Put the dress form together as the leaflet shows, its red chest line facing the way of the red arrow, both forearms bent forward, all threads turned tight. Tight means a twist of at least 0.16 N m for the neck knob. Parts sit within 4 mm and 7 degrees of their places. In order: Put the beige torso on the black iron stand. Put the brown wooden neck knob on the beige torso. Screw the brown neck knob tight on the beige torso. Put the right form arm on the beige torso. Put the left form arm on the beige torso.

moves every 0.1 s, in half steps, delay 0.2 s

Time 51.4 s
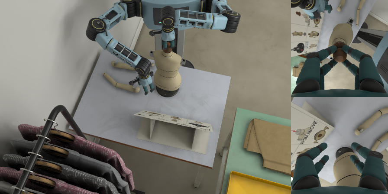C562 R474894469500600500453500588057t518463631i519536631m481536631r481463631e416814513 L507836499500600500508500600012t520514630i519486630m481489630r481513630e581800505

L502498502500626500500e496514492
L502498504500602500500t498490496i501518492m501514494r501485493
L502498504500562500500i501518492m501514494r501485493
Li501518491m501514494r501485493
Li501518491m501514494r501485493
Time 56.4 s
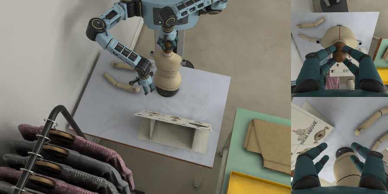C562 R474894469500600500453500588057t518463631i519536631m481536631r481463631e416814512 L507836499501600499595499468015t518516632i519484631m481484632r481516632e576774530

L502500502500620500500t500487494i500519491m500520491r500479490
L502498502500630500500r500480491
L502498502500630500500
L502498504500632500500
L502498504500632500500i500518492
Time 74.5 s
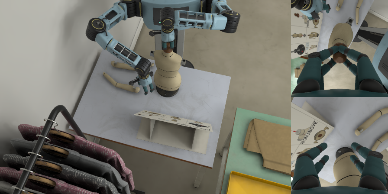C562 R474894469500600500453500588057t518463631i519536631m481536631r481463631e416814513 L507837499501600500501500600000t520503626i519491629m481487630r481515631e581801504

L502498504500548500500e504490506
L502496504500548502500
L504496504500548502500
L504496504500540502500
L502496504500528500500
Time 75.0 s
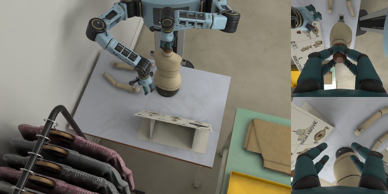C562 R474894469500600500453500588057t518463631i519536631m481536631r481463631e416814513 L507837499501600500536500593000t521503626i519491629m481487630r481515631e581800504

L502498504500496500500
hold
L504498506
hold
hold
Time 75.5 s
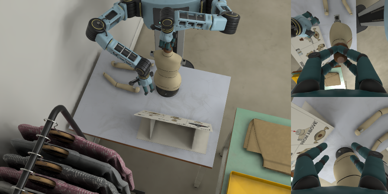C562 R474894469500600500453500588057t518463631i519536631m481536631r481463631e416814513 L507837499501600499544500590000t521501625i519491629m481491629r481515631e580801504

L502498502500496500500
L502498502500492502500
L502498502500490502500
L502498502500490502500
L502498504500494500500
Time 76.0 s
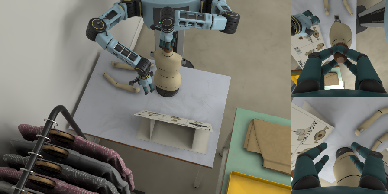C562 R474894469500600500453500588057t518463631i519536631m481536631r481463631e416814513 L507837499501600500542500591000t521501625i519491629m481491629r481515631e581801504

hold
hold
hold
R480498492 Lt498492496i500527483m500526483r500467480
R456498482 Lt498504501i500511493m500511493r500483491
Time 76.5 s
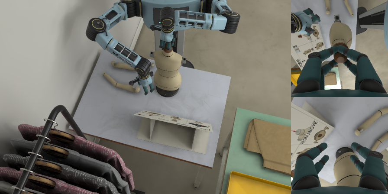C562 R474894469500600500453500588057t518463631i519536631m481536631r481463631e416814513 L507837499501600500539500592000t521501625i519491629m481491629r481515631e580801504

R430500470 Lt497519506i500491501m500491501r500503499
R420500466 Lt497523506i500483502m500484502r500511500
R418500464 Lt497527506i500480502m500482502r500511500
R424498466 L502496504t497525504i500485502r500509500
R434498472 L504470502t499509500i500494500m500494500r500503500e498482510
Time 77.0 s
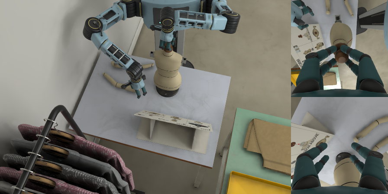C562 R460894463500600500453500588057t518463631i519536631m481536631r481463631e410816516 L507837499501600500539500592025t520521631i519479631m481479631r481524631e580800504

R446498476 L504440502t500499500i500499500m500499500e496458526
R466498486 L506410506i500501500r500498500e494438540
L508396512t500496500e492434548
L518396524500500502500m500501500e500434554
L528406536e510444552
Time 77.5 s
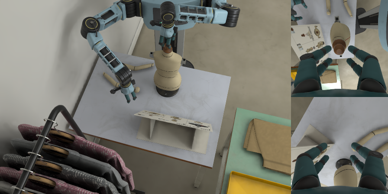C562 R449894458500600500453500588057t518463631i519536631m481536631r481463631e407818519 L507823499501600500539500592037t519527631i519473631m481473631r481527631e579791510

L532422540e514454548
L528438536e512464542
L518462524e506478528
L508482512e502490514
hold
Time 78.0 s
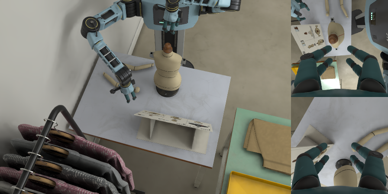C562 R449894458500600500453500588057t518463631i519536631m481536631r481463631e407818518 L513807506500600500538501592036t519526631i519474631m481474631r481526631e582781521

hold
hold
hold
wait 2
R504498502 L504500502
hold
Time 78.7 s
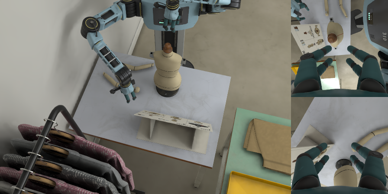C562 R449894458500600500453500588057t518463631i519536631m481536631r481463631e407818519 L512806507500600500538500592036t519526631i519474631m481474631r481526631e582781521

hold
hold
hold
B499503496
B495511485
B491523469
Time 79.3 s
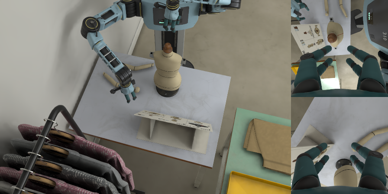C562 R449894458500600500454500589057t518463631i519536631m481536631r481463631e408818519 L513806507500600500539500592036t519526631i519474631m481474631r481526631e582781521

B487536454
L512498508 B483545442
B481551433
B481554429
B481554430
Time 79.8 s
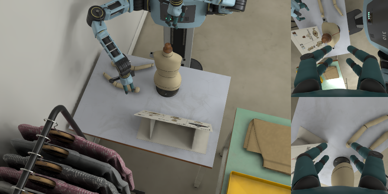C562 R449893478500600500470500595057t518463631i519536631m481536631r481463631e418818545 L520806515500600500554500584036t519526631i519474631m481474631r481526631e591781516

B482550435
B485543444
B488533457
B492521472
B496509488
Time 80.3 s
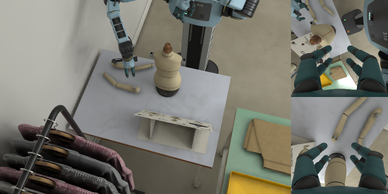C562 R452893502499600500492500600057t518463631i519536631m481536631r481463631e437818574 L530806522500600500572500570036t519526631i519474631m481474631r481526631e598781508

hold
hold
hold
hold
hold
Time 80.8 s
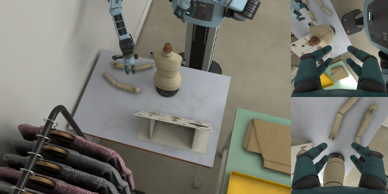C562 R452894504500600500494500600057t518463631i519536631m481536631r481463631e439818576 L529806522500600500573500568036t519526631i519474631m481474631r481526631e599781507

hold
hold
hold
R510526484502512500500t500505500i500495500m500495500r500505500 L522522486500498500500
R520554468504524500500 L546544468
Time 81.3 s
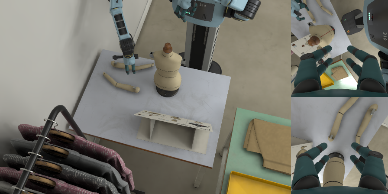C562 R452894504500600500494500600057t518463631i519536631m481536631r481463631e439818576 L530806522500600500573500568036t519526631i519474631m481474631r481526631e599781507

R532584448506536500500t500505500i500495500m500495500r500505500 L570568450500496500500
R536598440508542500500i500496500m500496500r500504500 L580576438500496500500e588544456
R530606448506544500500t500509498i500486497m500486497r500514497 L584580436500494500500e594548462
R522608464506542500500t500504500i500494499m500494499r500506499 L586576436500494500500e594554470
R512598482502534500500t500509499i500487497m500487497r500514497 L588574438500494498500e596560476
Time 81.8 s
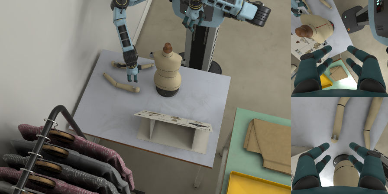C562 R458911494501600506519494598043t519470630i519529631m481529631r481471631e446826561 L543820511499600500571501570036t519526631i519474631m481474631r481526631e615788499

R508582494502526500500t500496501i500506501m500506501r500494501 L590570436500494498500e594564484
R504550498500516500500t500496501 L594564434e592566492
R502524500i500509502 L598558432500494498500e592566502
L604550432500494498500e590566514
L606540434500494498500e588564524
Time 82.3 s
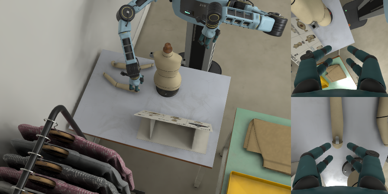C562 R459927491503600508537491593041t518471631i519528630m481528630r481472631e451836554 L564836497499600500568501573036t519526631i519474631m481474631r481526631e637803496

L608528438500496498500
L604520442498496498500
L592514448498496498500
L576508458498496496500
L548504474
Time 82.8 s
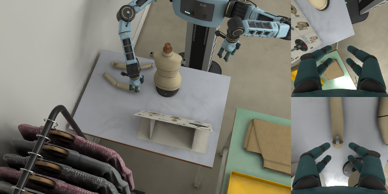C562 R459927491503600508537492593044t518470631i519530631m481530631r481470631e451836554 L587843483499600501566500576036t519526631i519474631m481474631r481526631e655817503

hold
hold
hold
hold
hold
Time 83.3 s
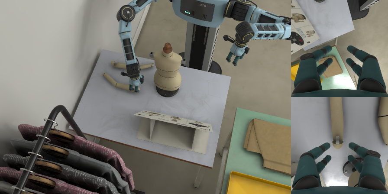C562 R459927491503600508537492593044t519470631i519530631m481530631r481470631e451836554 L593844479500600500565500576036t519526631i519474631m481474631r481526631e658820505

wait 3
R498500504 L496496504
hold
hold
R498498502
hold
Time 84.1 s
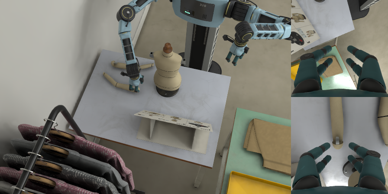C562 R459927491503600508537492593044t518470631i519530631m481530631r481470631e451836554 L592844479500600500565500576036t519526631i519474631m481474631r481526631e658819504

L500500502
R500502502
R500518502
R502536502498500500500
R502550502
R502554500
R500548502
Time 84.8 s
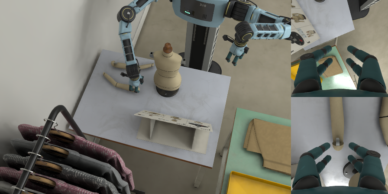C562 R459931491503600508537492593044t518470631i519530631m481530631r481470631e452839553 L592844479500600500565500576036t519526631i519474631m481474631r481526631e658819504

R500542502
R500532502
R500524502
R500512502
R502506502
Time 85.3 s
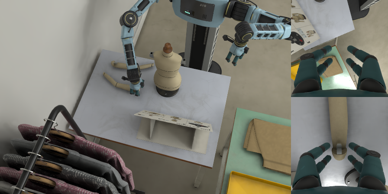C562 R459941491503600508537492593044t518470631i519530631m481530631r481470631e455845552 L592844479500600500565500576036t519526631i519474631m481474631r481526631e658819504

hold
hold
hold
Rt500511500i500489500m500490500r500510500
Rt500503500i500496500m500496500r500504500
Rt500503500m500498500
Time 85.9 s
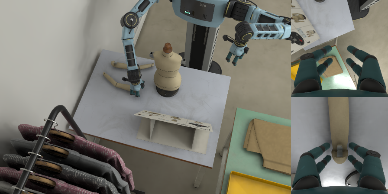C562 R459943491503600507537492593043t518470631i519530631m481530631r481470631e455846551 L592844479500600500565500576036t519526631i519474631m481474631r481526631e658819504

Rt500501500i500499500m500496500r500505500
Rt500501500i500499500
hold
Rt500501500m500499500r500501500
Rt500504499i500494499m500496499r500504499
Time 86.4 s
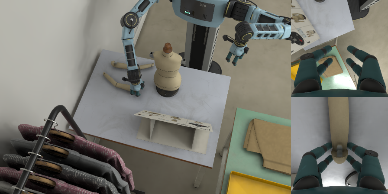C562 R459943491503600507537492593034t518476631i519526631m481522631r481478631e455846551 L592844479500600500565500576036t519526631i519474631m481474631r481526631e658819504

Rt500507498i500490498m500494498r500507498
Rm500494498
Ri500490498m500495499
Rt500506499r500503499
R500486504
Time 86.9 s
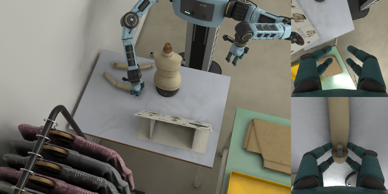C562 R459943491503600507537492593031t518477631i519524631m481516629r481485629e455846551 L592844479500600500565500576036t519526631i519474631m481474631r481526631e658819504

R498462504
R498434504
R496410504
R494392504
R490382506502500502500e482428520
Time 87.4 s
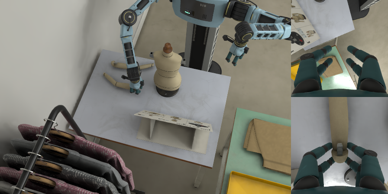C562 R459933491503600507537493593031t518477631i519524631m481514629r481487629e451839554 L592844479500600500565500576036t519526631i519474631m481474631r481526631e658819504

R486378508504500506500
R484378510508500516500
R482380510512502524500
R478380512514502530500
R476382512514500530500
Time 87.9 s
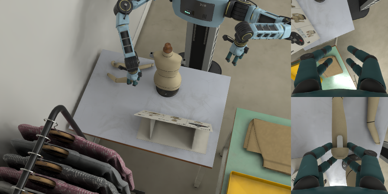C562 R456907493495599509538493592031t518477631i519524632m481514629r481487629e448823558 L592844479500600500565500576036t519526631i519474631m481474631r481526631e658819504

R472384514514500530500
R470388516514500528500
R470396516514500526500
R472410514512500524500
R476426512510500520500
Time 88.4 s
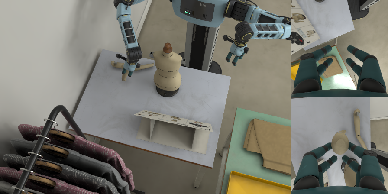C562 R449882495474595518539493592029t518478631i519523631m481514629r481487629e452811559 L592844479500600500565500576036t519526631i519474631m481474631r481526631e658819504

R480446510506500516500
hold
R494488504502500504500
hold
hold
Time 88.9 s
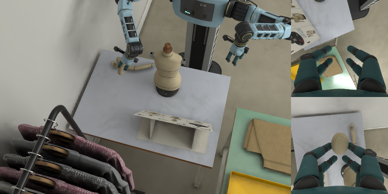C562 R445871497464591522540493591029t518478631i519523631m481514629r481487629e454806559 L592844479500600500565500576036t519526631i519474631m481474631r481526631e658819504

hold
R516474516t500507498i500488496m500496499r500504499e504482510
R534450530498498498500t500516494i500476490m500485493r500515493e500468524
R560438548t500524490i500464481m500473485r500526485e498458538
R578442562498496496500t500525488i500463479m500475484r500525484e494460544
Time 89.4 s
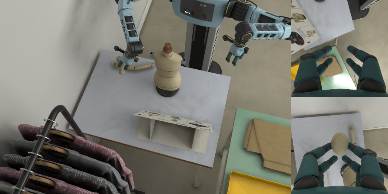C562 R447868499464591522539493592027t518478631i519522631m481511628r481490628e454804561 L592844479500600500565500576036t519526631i519474631m481474631r481526631e658819504

R592452572498496496500t500526488i500462478m500478486r500521486e494462546
R598460576498496496500i500462479r500521487e496466544
R602466576498496494500m500479487e500470536
R604470574498496494500t500525489e506472528
R608472568498498494500e514472518
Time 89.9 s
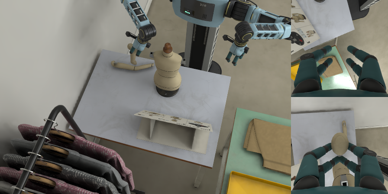C562 R467857513465592518536496593025t518480630i519521630m481506626r481495625e453795571 L592844479500600500565500576036t519526631i519474631m481474631r481526631e658819504

R612476564498498494500
R616478556500496494500
R618482548500496494500
R622484538498496494500
R626488530498496494500
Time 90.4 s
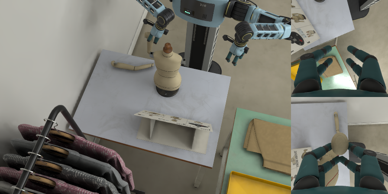C562 R492852526467593514533497594025t518480630i519521630m481506626r481496626e458788573 L592844479500600500565500576036t519526631i519474631m481474631r481526631e658819504

R626490512498496494500e570474456
R626492492498496492500e580480448
R618494466498496492500e586490442
R610494444496496492500
R596494422496496494500
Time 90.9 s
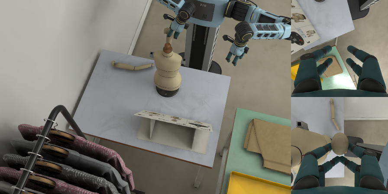C562 R520850527470595512529498596025t518480630i519521630m481506626r481496626e474783563 L593844479501600500565500576036t519526631i519474631m481474631r481526631e658819504

R582494408496496494500
R568496396496494494500
R558498390494494492500
R546502388
R534508396494496494500
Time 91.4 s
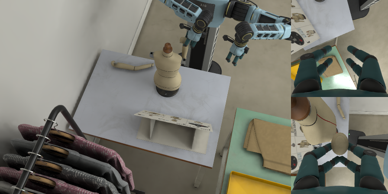C562 R538849506473596509526498597025t518480630i519521630m481506626r481496626e493789549 L593844479501600500565500576036t519526631i519474631m481474631r481526631e657819504

R508520420494496496500
R484526450494496496500
R478520476
R484510492
hold
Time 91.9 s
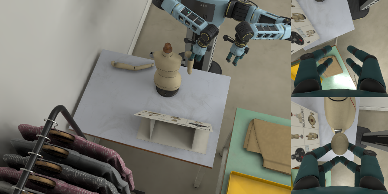C562 R540853489476597507523499597025t518480630i519521630m481506626r481496626e501797542 L593844479500600500565500576036t519526631i519474631m481474631r481526631e657819504

hold
hold
hold
hold
hold
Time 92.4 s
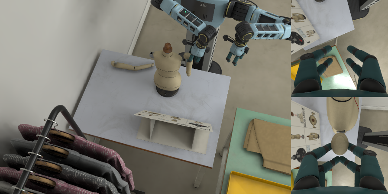C562 R540853489476597506523500597025t518480630i519521630m481506626r481496626e501797542 L593844479500600500565500576036t519526631i519474631m481474631r481526631e658819504

hold
Ri500461478
R498502506498500498500
R496508508498502496500
R496510508
R496512506500502496500
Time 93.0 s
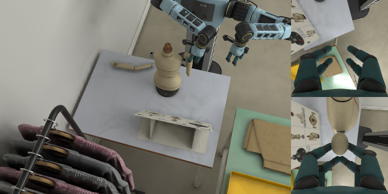C562 R539854489477597505523500597025t518480630i519521630m481506626r481496626e500797543 L593844479500600500565500576036t519526631i519474631m481474631r481526631e658819504

R498512502500500498500
R500512502
R500512504
R500512504
R498512504
